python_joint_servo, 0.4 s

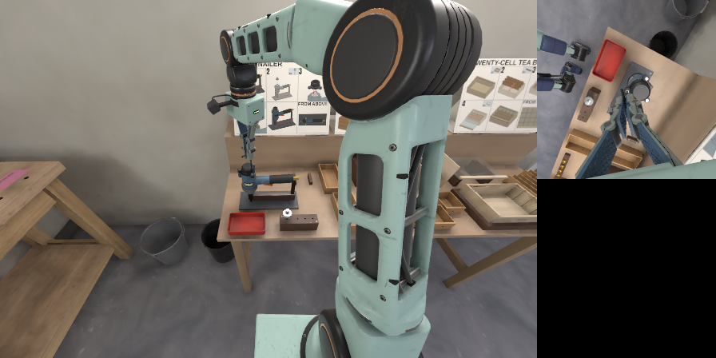R joints -6 23 25 82 -10 78 78, 495 206 1106, 0 0 -100, 73 68 0, 3. Torso joints 332. Base. Camera 2 136 1472, 72 1 -70, 2 -100 0
arm.servo_j([-0.096, 0.397, 0.444, 1.425, -0.171, 1.363, 1.365])
arm.gripper.move(0.003)
torso.move(0.332)
base.move(0.000, 0.000, 0.000)

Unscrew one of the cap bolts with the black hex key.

arm.servo_j([0.027, 0.417, 0.614, 1.438, -0.245, 1.370, 0.446])
arm.gripper.move(0.000)
